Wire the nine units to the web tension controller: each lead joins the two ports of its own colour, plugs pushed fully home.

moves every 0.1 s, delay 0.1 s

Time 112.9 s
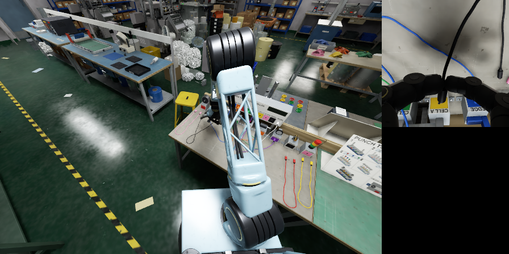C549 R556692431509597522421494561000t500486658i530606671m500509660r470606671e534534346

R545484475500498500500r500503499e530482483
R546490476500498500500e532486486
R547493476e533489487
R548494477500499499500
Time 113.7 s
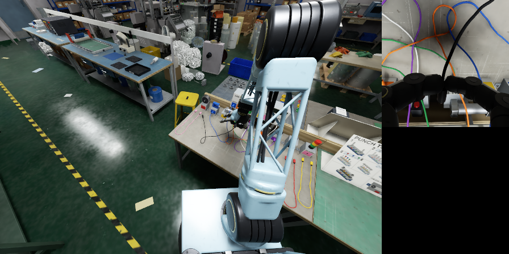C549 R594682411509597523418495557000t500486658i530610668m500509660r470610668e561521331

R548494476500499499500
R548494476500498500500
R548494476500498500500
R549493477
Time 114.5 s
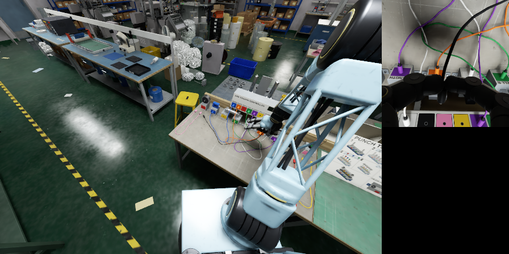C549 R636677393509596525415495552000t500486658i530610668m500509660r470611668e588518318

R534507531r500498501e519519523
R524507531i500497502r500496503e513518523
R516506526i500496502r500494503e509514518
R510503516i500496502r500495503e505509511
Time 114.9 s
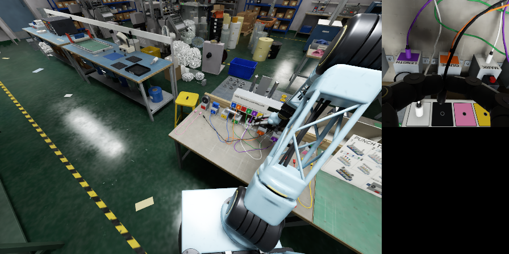C549 R651680405509597524415495553000t500486658i530609669m500509660r470609669e597527327

Ri500496502r500496502e502504504
Ri500497502r500498501
Rr500498501
R500500500
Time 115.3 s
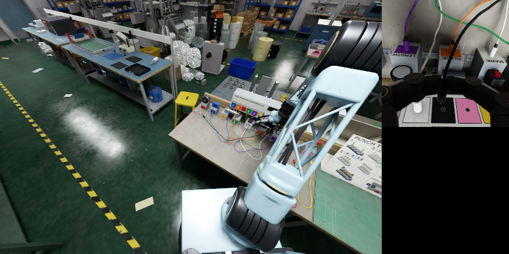C549 R653680407509596525415495553000t500486658i530604672m500509660r470604672e598528329

R500500500500499500500
hold
R500500500
R500500505498500501500i500501499r500501500
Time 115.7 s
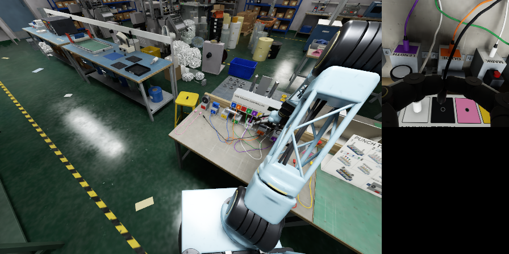C549 R653680407509596525415495552000t500486658i530603672m500509660r470603672e598528329

R502501510497499502500i500502499r500502499
R503501512497499502500i500503498r500503499
R505501509r500502499
R504499507499500500500i500502499r500502499
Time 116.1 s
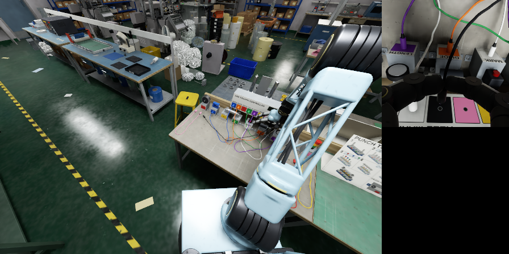C549 R654681411507597522414495551000t500486658i530605671m500509660r470605671e599530332

R504499506
R503500505
R503500504
R503499505
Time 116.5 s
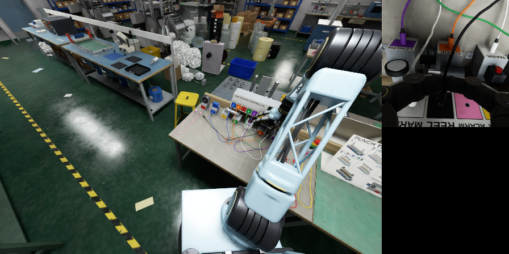C549 R656681413507598520414495551000t500486658i530607670m500509660r470606671e599532334

R503499506i500501499r500501499
R504498507i500502498r500502498
R504498508m500494497r500503498
R505499508t500504498m500493497r500502499
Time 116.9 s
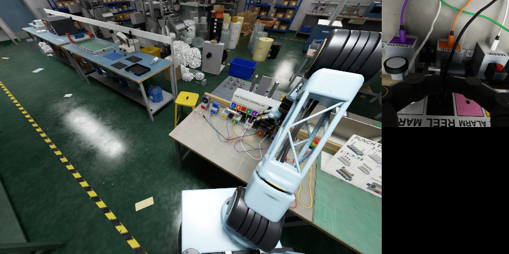C549 R657680415507598520414495552000t500485658i530608669m500508660r470607670e600533335

R506498509t500505497m500492496
R506498509
Rt500506496i500499501m500491495r500498501
Rt500507496i500498501
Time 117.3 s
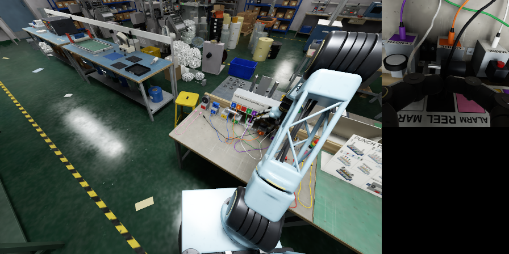C549 R658680417507598520415495552000t500485658i530609668m500508660r470609669e600534336

Ri500497502m500490494r500497501
R503499506m500489494r500498501
R502499504t500505497i500503499m500493496r500503498
R501500502t500500498i500511493m500502498r500511493
R500500501t500496500i500515489m500508500r500515490
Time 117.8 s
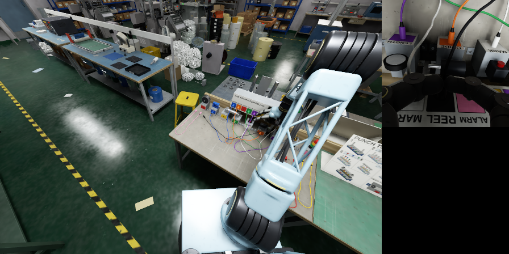C549 R658680416507598520415495552000t500485658i530609669m500508660r470608669e600534336

R499500499t500495500i500514489m500510501r500513490
R499500499t500494500m500508501r500509493
R499500499t500495500
R498495496t500496500m500501500r500505496
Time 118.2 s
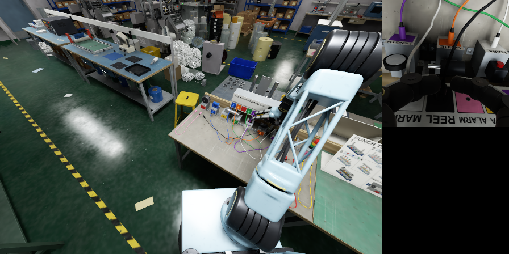C549 R657680416507598521414495551013t500481657i530624658m500518660r470622660e600533335

R495488491500499501500t500496501
R485486481500497501500t500499501e489484484
R475489473500495500500t500501500e486480479
R464493475500492500500t500502500e485480478
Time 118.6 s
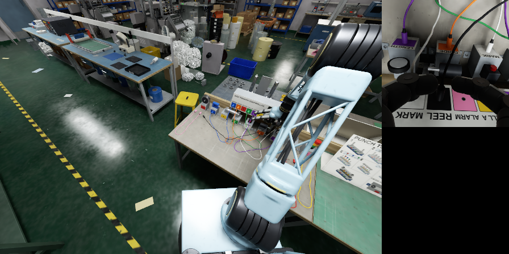C549 R651676409506598521412495548016t500479658i530624657m500518660r470625657e596527328

R458496482500490500500
R454500498499491500500
R452503513499492500500
R454506523499492501500
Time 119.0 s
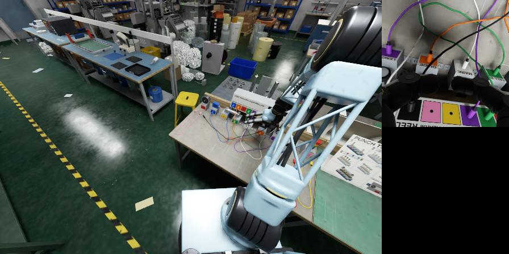C549 R632675407504598522407495536015t500480658i530624657m500518660r470625657e589522325

R456507527500492501500
R457506528500492500500
R455506528500492500500
R456506527500492500500
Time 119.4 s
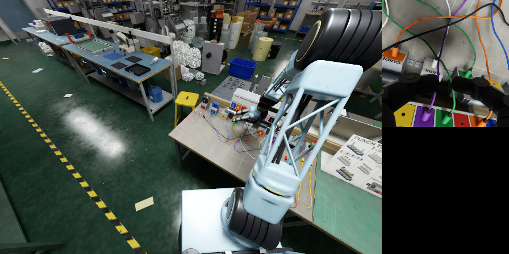C549 R613678418501598521403495525015t500480658i530624657m500518660r470625657e583524331

R457506528500492501500
R457506528500492501500
R456506528501492500500e482509518
R456506527501492500500
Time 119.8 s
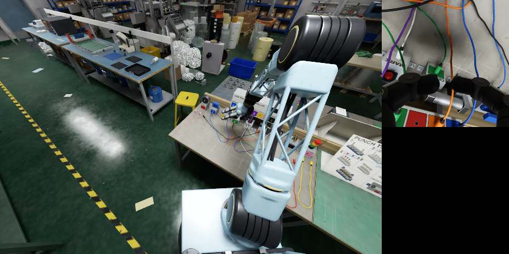C549 R595681430498598521401495513015t500480658i530624657m500518660r470625657e576528339

R456506527500492500500
R457506527500492500500
R456506528501492500500
R456506528501493500500
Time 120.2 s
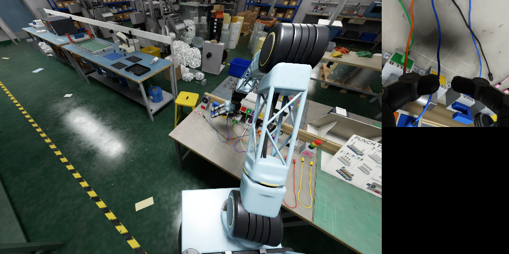C549 R578683440496598521400495503015t500480658i530624657m500518660r470625657e570531344

R457506528500493500500
R457507528500492501500
R456506527501492501500
R457507527501492500500e480517518
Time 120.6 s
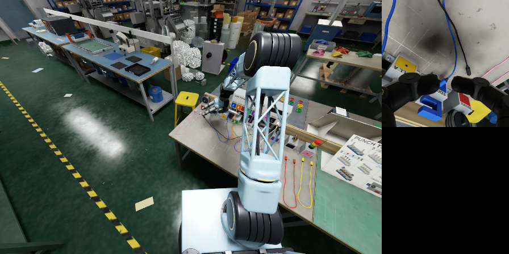C549 R560686452493598520400495492015t500480658i530624657m500518660r470625657e563538352

R457509527500492500500e479520519
R462517528500492500500
R470527526501493500500
R482537521501496500500
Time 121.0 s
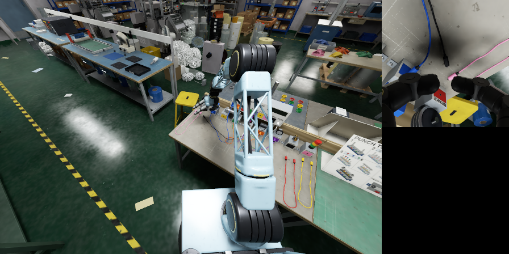C549 R542691464491598519402495480015t500480658i530624657m500518660r470625656e555547361

R493542515
R501537509
R503526505
R502513502
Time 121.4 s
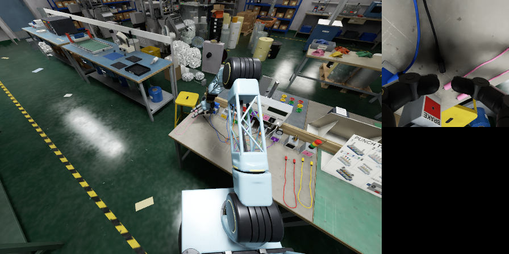C549 R539707469491598518403495478015t500480658i530624657m500518660r470625656e553560370

hold
hold
hold
hold
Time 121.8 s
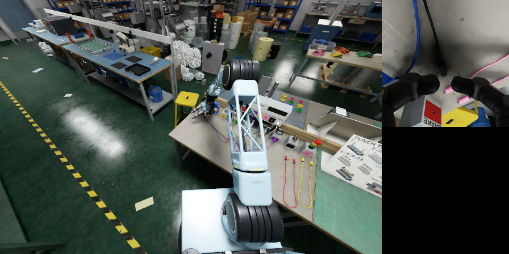C549 R540709470491598519403495478015t500480658i530624657m500518660r470625656e554562372

hold
R501506501500501500500
R502513502500503501500
R503523504500504501500
R504529504500505500500
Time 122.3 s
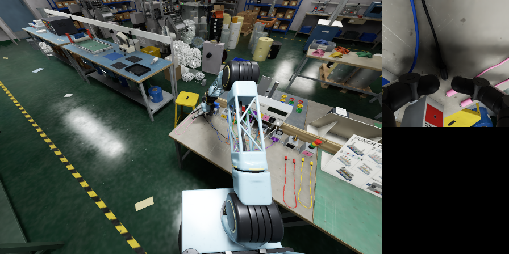C549 R540713471491598519402495481015t500480658i530624657m500518660r470625656e554564373

R502527502
R500521500
R500515500
R500513500
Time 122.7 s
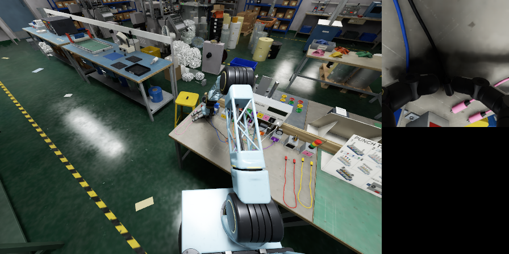C549 R541724472492598520401495484014t500480658i530624657m500518660r470625656e553572378

hold
hold
R500502500500500501500
hold
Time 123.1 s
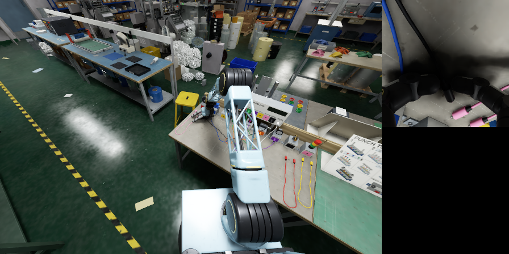C549 R541725472492598520401495484014t500481657i530624657m500518660r470625656e553573378

Rt500500501m500498500
Rt500504501m500495500
R500502500
Rm500495500
Rt500503501m500495500
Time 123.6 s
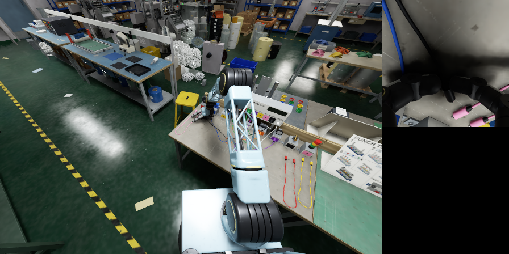C549 R541725472492598520401495484008t500483657i530624657m500514660r470625656e553573378

Rt500503501m500495500
Rt500503501m500495500
Rt500504501m500501500
Rt500501499i500499501m500496498r500498501
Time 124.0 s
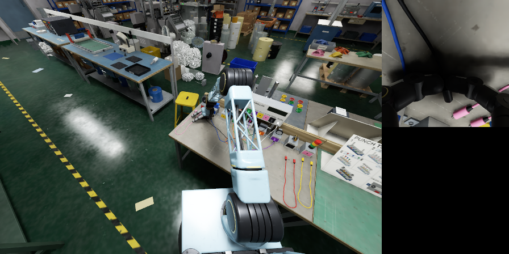C549 R541725472492598520401495484001t500486658i530624657m500510661r470625656e554573378

Rt500502498i500495505m500494496r500495504
Ri500493506m500493497r500493506
Ri500493506r500494505
Rr500493505
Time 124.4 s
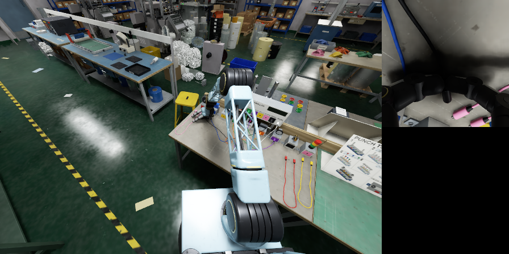C549 R541725472492598520401495484000t500486657i530621660m500510660r470621660e554573378

Ri500495504r500493505
Ri500496503r500494504
R500501499
R501495495e497492496
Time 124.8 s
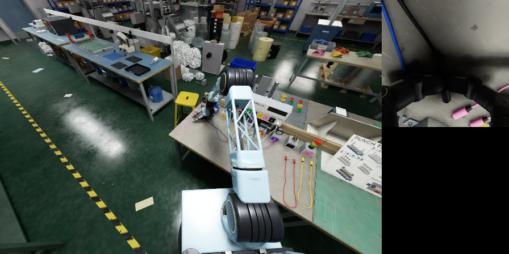C549 R541725472491598520401494484000t500486657i530619662m500509660r470612666e554573378

R503486491i500495504r500499501e497484492
R504475486501501500500
R505467482501502500500i500496503r500498501
R507460479500504500500i500497502r500496503
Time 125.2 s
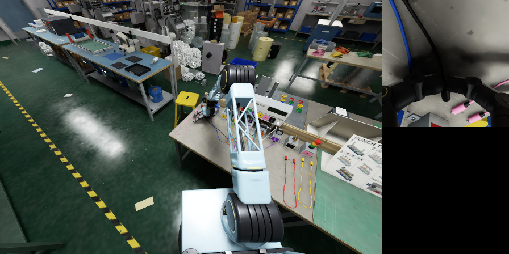C549 R542720468491598520401494485000t500486657i530615665m500509660r470611667e554567375

R509456476500505500500i500497502r500494504
R512455474500505501500i500496503r500494503
R516457472499506501500i500496502r500497502
R523464470499506501500i500498501
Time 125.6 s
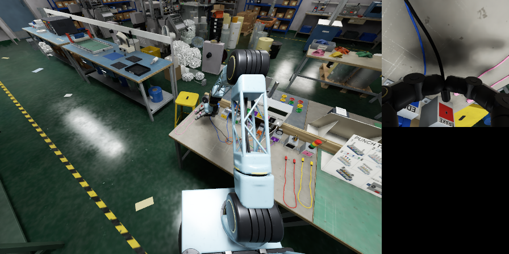C549 R547700457492597522400494492000t500486657i530611668m500509660r470604671e556546360

R529472469500506500500i500501499r500503499
R537482468500506500500i500500499r500503498
R541490468500506501500r500503498e518481479
R543496469499506501500i500500499r500503498e521485482
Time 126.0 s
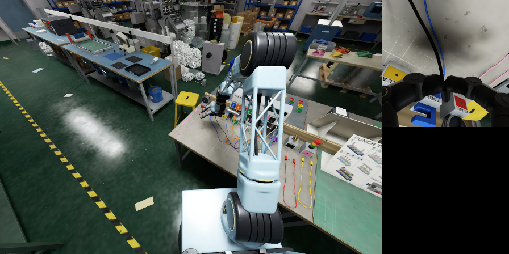C549 R558689445494597524400493500000t500486657i530609669m500509660r470607671e561536351

R543499469500505500500i500499501r500500499
R544501469500505500500i500497502r500497501
R544500469500506500500r500496502
R544500469499506501500i500496503r500497502
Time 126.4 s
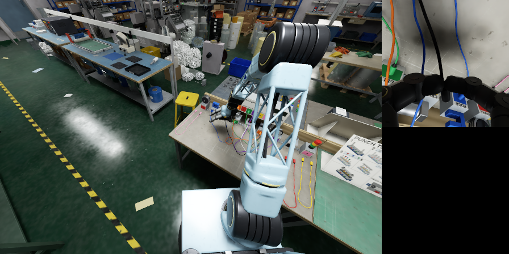C549 R576689432495597525401492508000t500486657i530608669m500509660r470607670e571531343

R543500470500505501500i500497502r500497502
R544501469500505500500
R544501469500505500500
R543500469500506500500
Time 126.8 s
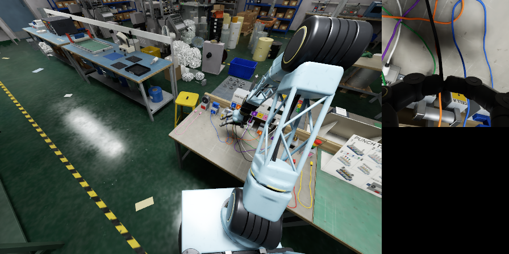C549 R595689419496597525402492516000t500486657i530604672m500509660r470603672e583527335

R544500469500506500500
R544500469500505501500e524497481
R544500470500505501500e524497480
R544500469500506500500
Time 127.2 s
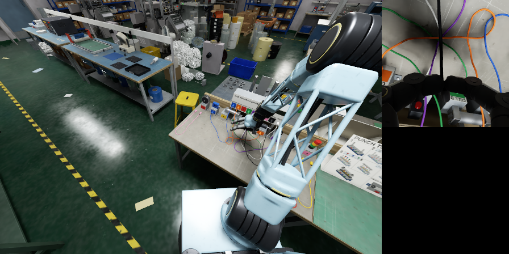C549 R613689406497597526403491524000t500486657i530603672m500509660r470603672e594525327

R544500469500506500500
R543500469500505500500
R544501469500505500500
R543501469500506500500
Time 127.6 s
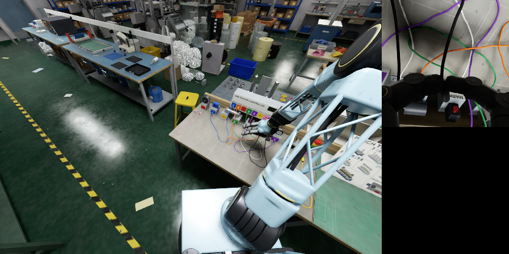C549 R632689393499596527406490532000t500486657i530603672m500509660r470603672e605525318

R543500469500506500500
R544500469501505501500
R544500469501505501500
R544500469500506500500e518503480
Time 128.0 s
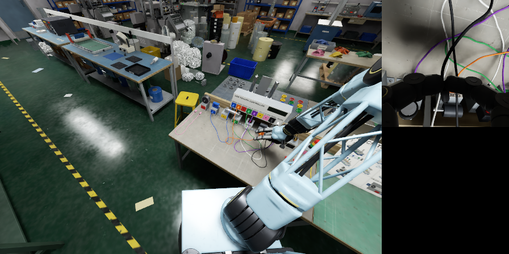C549 R651689380500596527409489539000t500486657i530603672m500509660r470603672e615525307

R543500470500506500500e516504483
R543502471500505500500e518506483
R544505471500505500500e521509484
R542515479501505500500e526516490
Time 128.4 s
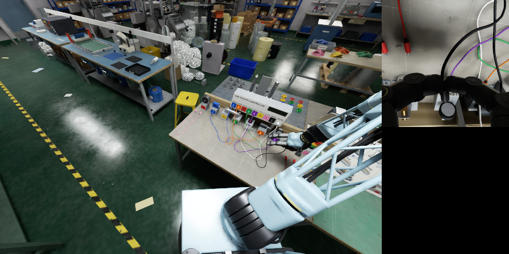C549 R669689367502596528412488546000t500486657i530603672m500509660r470603672e623527299

R537527489501505500500
R529539501i500499501r500499501
R521544512
R515544518
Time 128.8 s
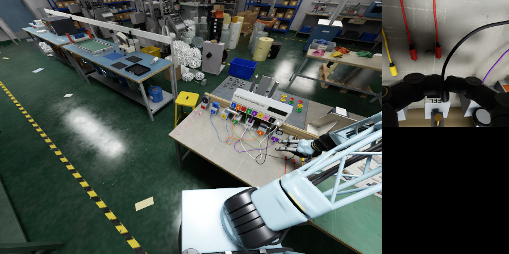C549 R685700362503596529415487551000t500486657i530603672m500509660r470603672e636537298

R513539520i500500499r500501499
R512526519i500502498r500503498
R510514516i500504497r500504498
R505505510i500505497r500505497
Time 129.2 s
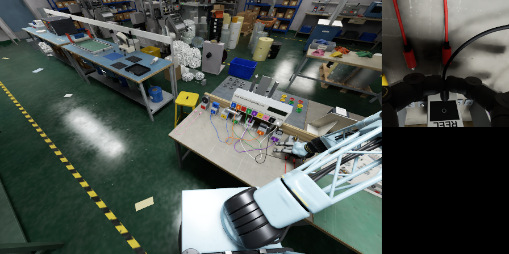C549 R691716369503596528415487551000t500486657i530602672m500509660r470603672e646551305

hold
Ri500500501r500499500
Ri500498502r500497502
R500499501i500497502
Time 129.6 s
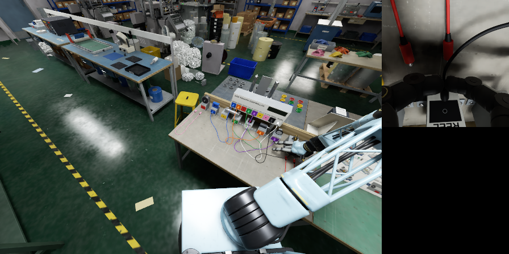C549 R693717372503596529415487551000t500486657i530607670m500509660r470607670e647553307

R501498503502500499500i500498501
R503496506504500497500i500500499r500501500
R504497507i500502499r500501499
R503498508502500499500r500501499
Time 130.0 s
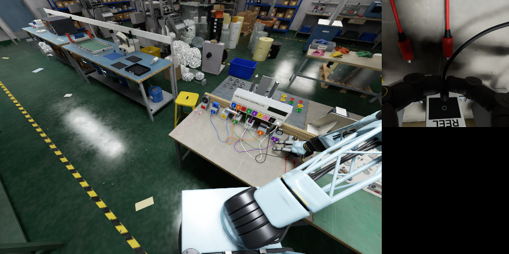C549 R694717373505595531415488551000t500486657i530604671m500509660r470605671e648553305

R503499507i500502499r500501499
R504499505
R504500505
R503500505
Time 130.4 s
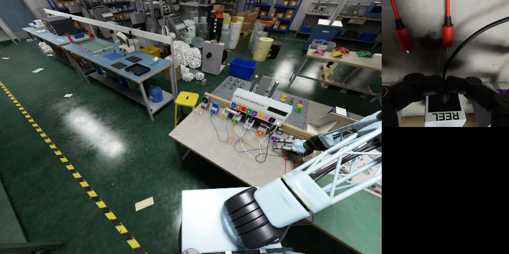C549 R695716376506594533415488551000t500486657i530606670m500509660r470606670e648554306

R501500504
R499499505
R498499506t500503499m500494497
R499498507i500499500
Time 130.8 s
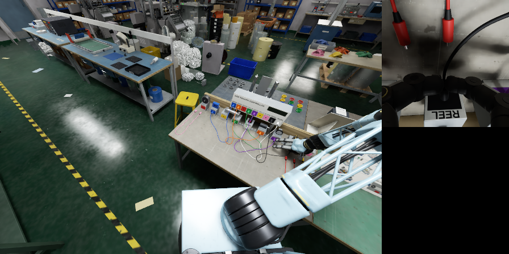C549 R695716378506594533415487551000t500485657i530607670m500509660r470606670e648554307

R501498507t500504498i500499501m500493496r500499500
R504498507t500505497m500493496
R505498509t500506497m500492496
R505498510501500499500m500491495r500501500
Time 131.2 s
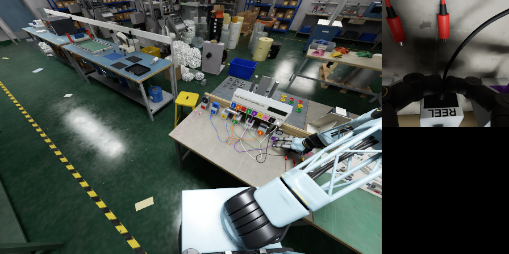C549 R696716380506594533415487551000t500485658i530606671m500508660r470605671e648554309

R504498508t500507497
R504497507t500507496i500499500m500490494r500499501
Rt500508496i500498501m500489494
Ri500498501m500488493r500497502
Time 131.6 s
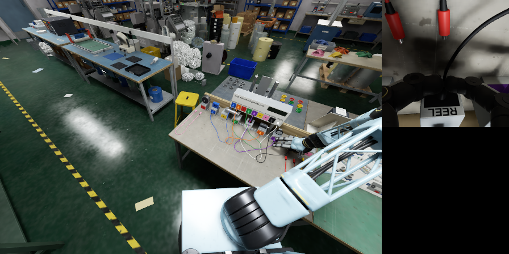C549 R696716380506594533415487552000t500485658i530604672m500508660r470605671e648555309

hold
R502497505t500505496i500504497m500493495r500504498
R501498503t500499498i500514491m500502498r500514491
R500498501t500496500i500518487m500508500r500516489
R499498500t500495500i500517488m500510501r500513490
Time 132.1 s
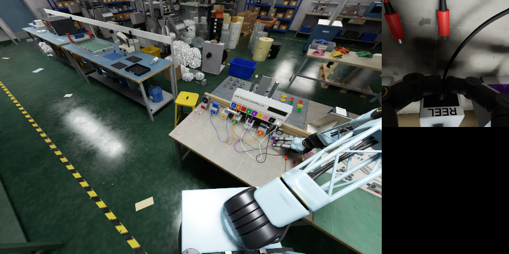C549 R696716380506594533415488551002t500484658i530612667m500509659r470613667e648555308

Rt500495500r500509492
R499499499m500503500
R498493496m500501500
R496485492t500500501
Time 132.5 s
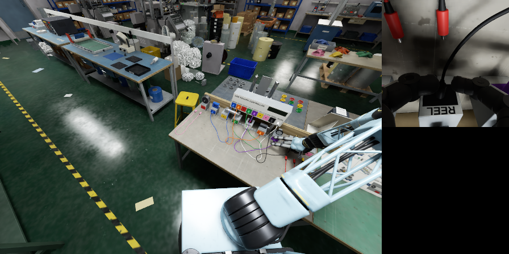C549 R695715380506594533415488551015t500480657i530625657m500518660r470623658e648554308

R493477485499499500500t500501500e485478493
R490471478498498501500t500501500e480473491
R489466474497497501500e477469485
R490464469496497501500
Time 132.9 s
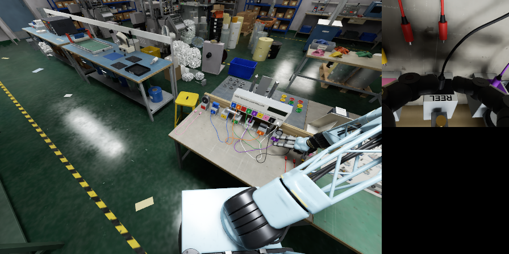C549 R692705372506595532414488550015t500480658i530625657m500518660r470624657e642546304

R498465466496497501500
R508470465496497502500
R524481467496496502500
R536493472496496502500
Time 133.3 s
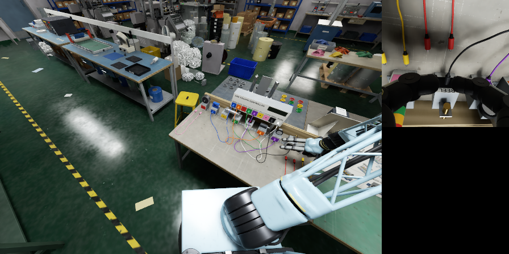C549 R693691358503596527412490546015t500480658i530625657m500518660r470624657e634534296

R540510483496497501500
R539524493497498501500
R530534506
R521537512
